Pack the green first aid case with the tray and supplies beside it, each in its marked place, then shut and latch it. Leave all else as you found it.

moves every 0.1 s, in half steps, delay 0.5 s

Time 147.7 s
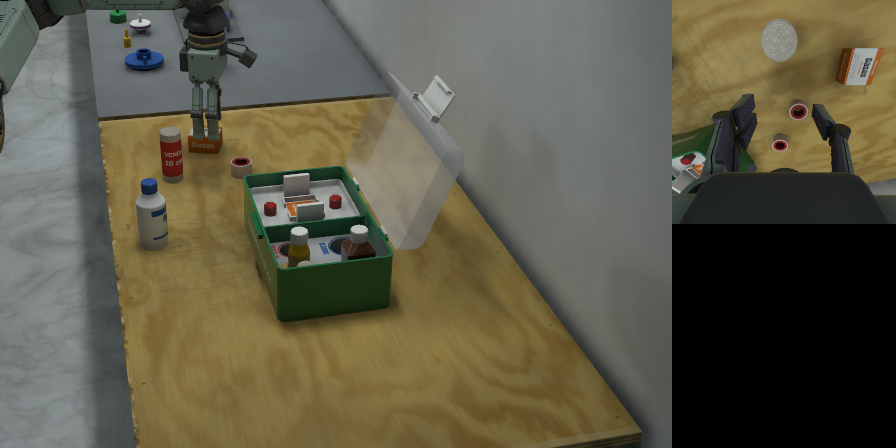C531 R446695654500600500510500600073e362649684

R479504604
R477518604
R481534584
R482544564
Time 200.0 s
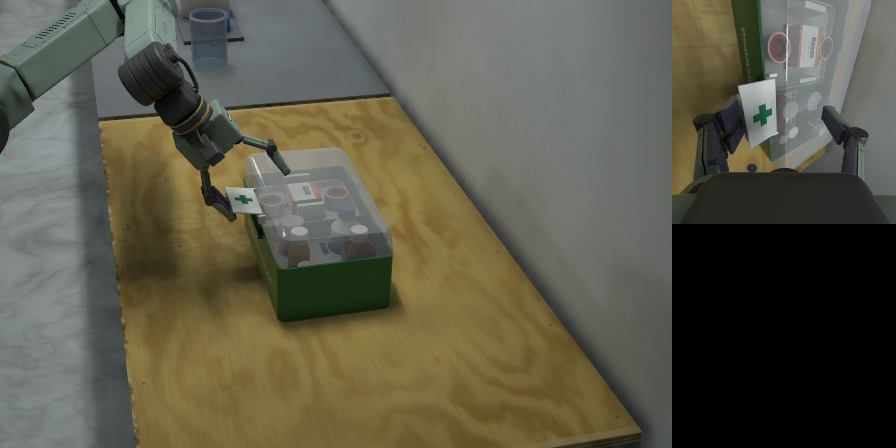C531 R472687580557581515579442521095e415639658

R500506500
R500506500
R500504500
R500502500
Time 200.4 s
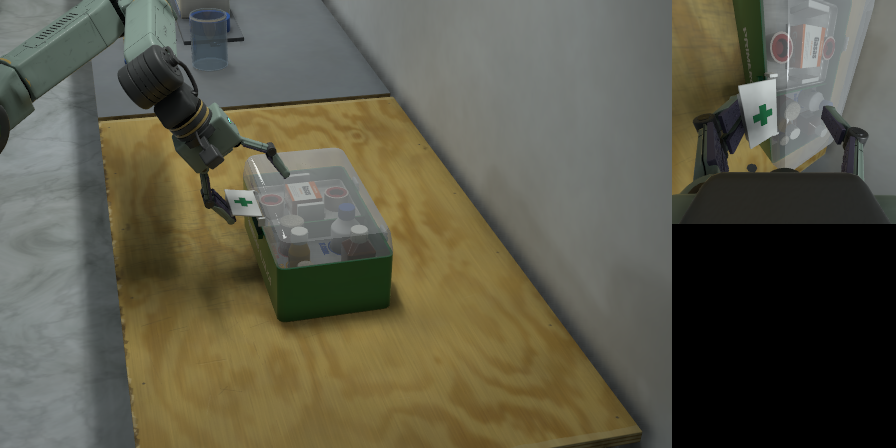C531 R471689580557581515579442521095e415639658

hold
hold
R481494495499500508500
R459488489497500518500
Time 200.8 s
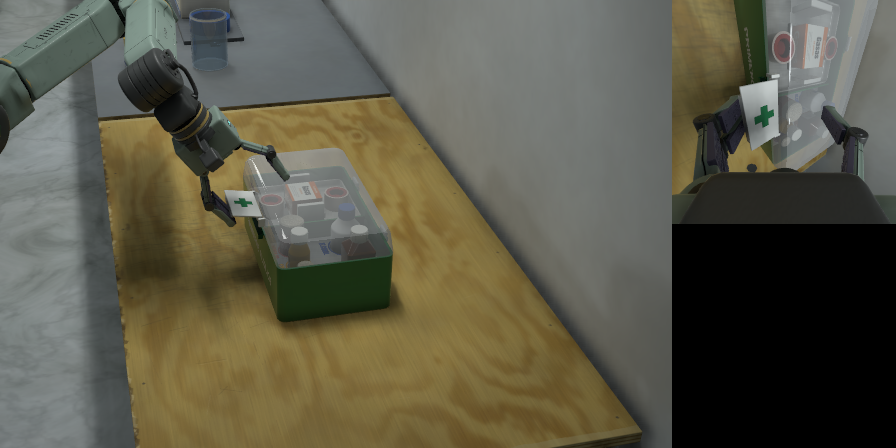C531 R471690580556581515579442521095e415640658

R442484485494500523500
R438486485493500525460
R446492486494500521460
R457498488497500516460
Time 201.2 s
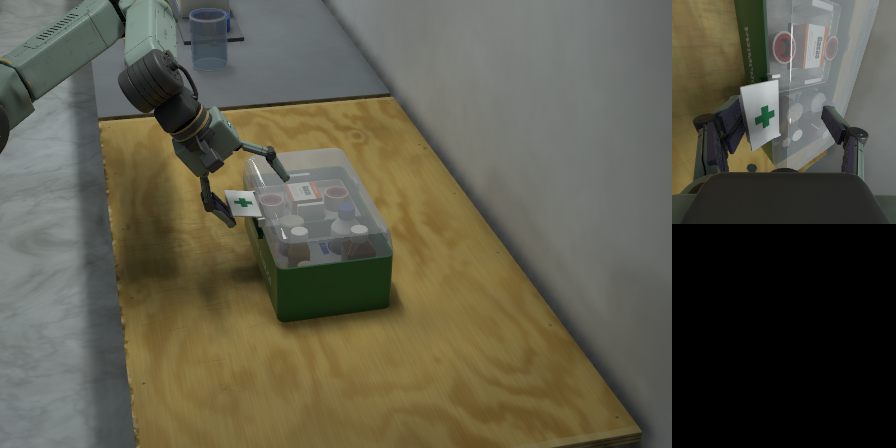C531 R470690579555582514579443521095e415639658

R473514493498500510462
R487530496
R492540497e510522500
R494542499
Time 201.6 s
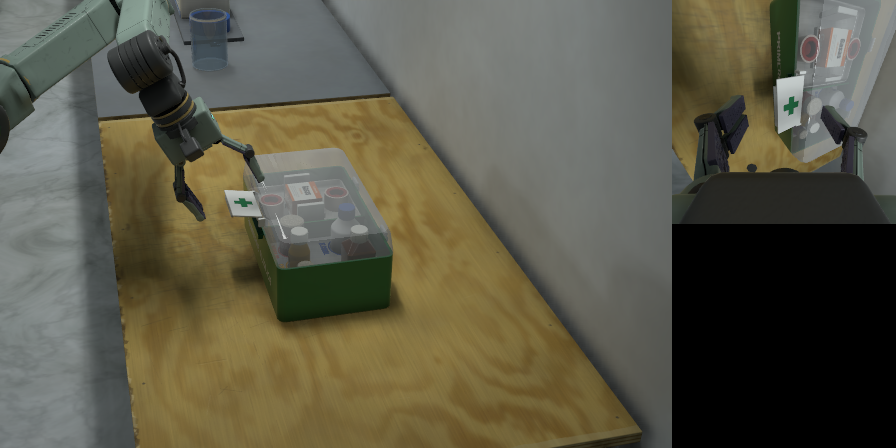C531 R459687576542590511587457523088e415638658

R498542500
R504540503
R512536502
R517530505
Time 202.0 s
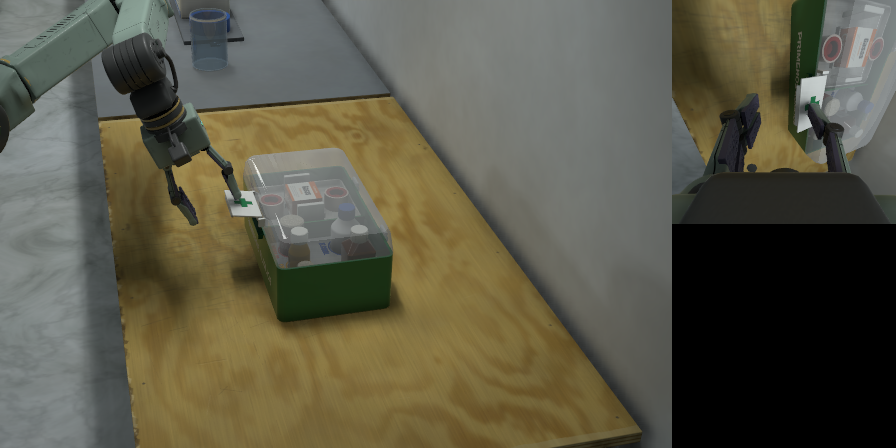C531 R455692575538592510589461523054e416641658

R517520505
R515516505
R513510504
R510506502
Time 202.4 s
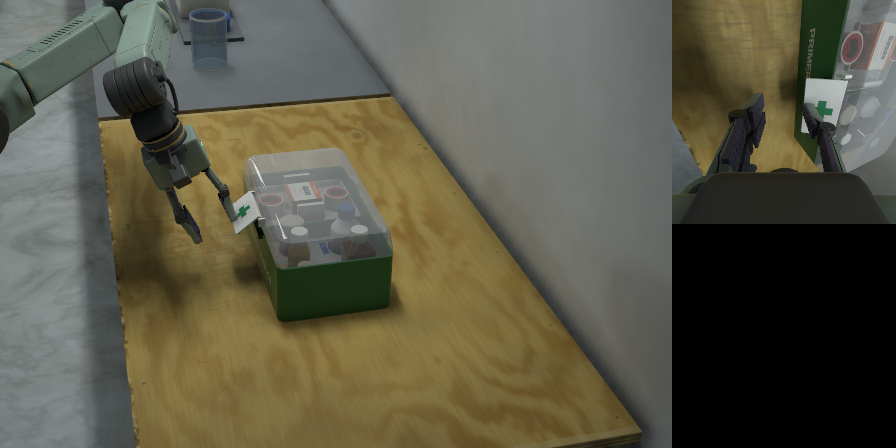C531 R455700575538592510589461523050e417644658

R506502501
hold
hold
hold
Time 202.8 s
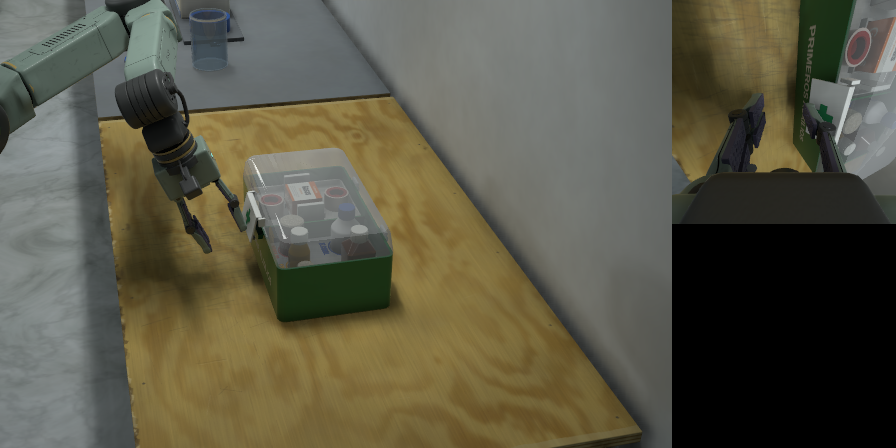C531 R459704576538592510589461523050e418646659

R486482498499500504500
R473462493498500510500
R469436492495500517500
R473420491494500523540
R479404494493500527500
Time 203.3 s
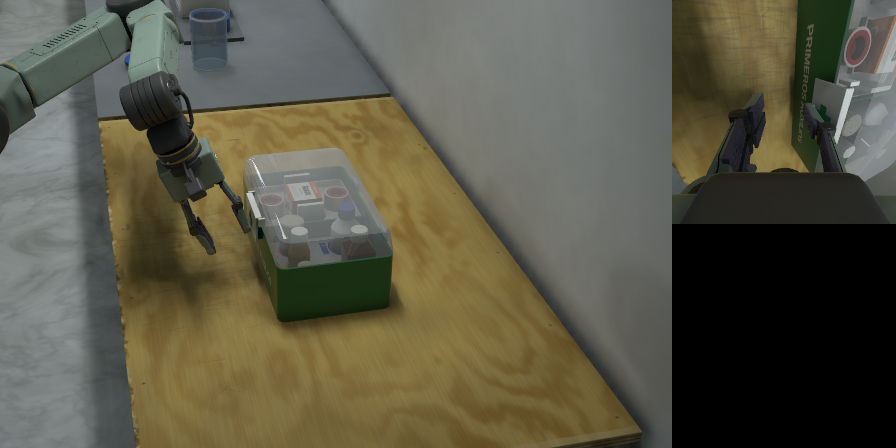C531 R459704576538592510589461523050e418647659

R485400495493500527500
R490406498493500525500e507480483
R494422499496500520500
R498446498498500514500
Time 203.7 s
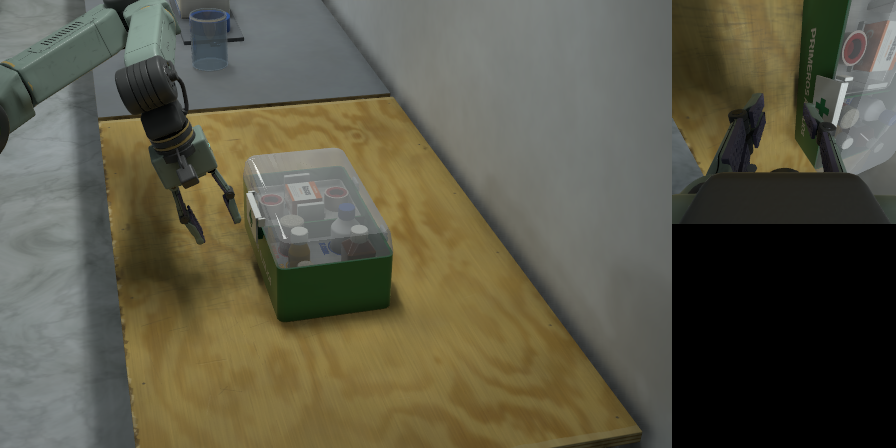C531 R454695575530595508592469524050e416643658

R498466498499500508500
R500482500
R500494500
hold
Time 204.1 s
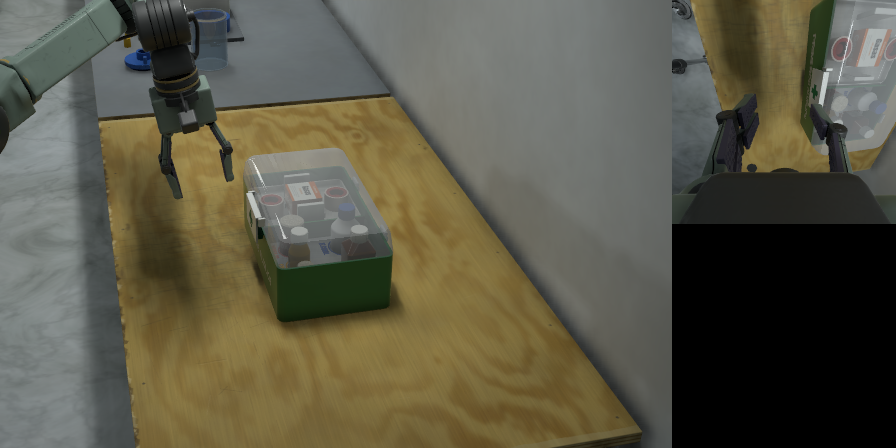C531 R451675575513599503596487525076e417638655

hold
hold
hold
hold
